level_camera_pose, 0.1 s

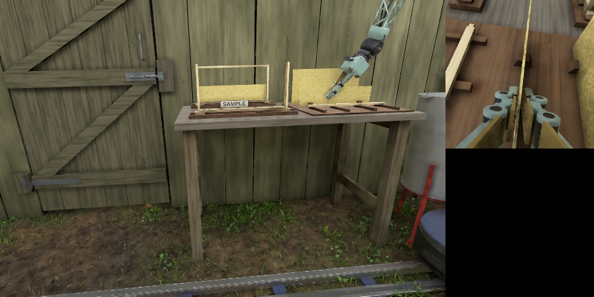R 622 137 1453, -64 77 -6, -9 0 100, 8. Base. Camera 1007, -1 30 96, 100 3 0
R655534613436577494491500600008 B500500500

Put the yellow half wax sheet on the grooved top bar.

R655534613436577494491500600000
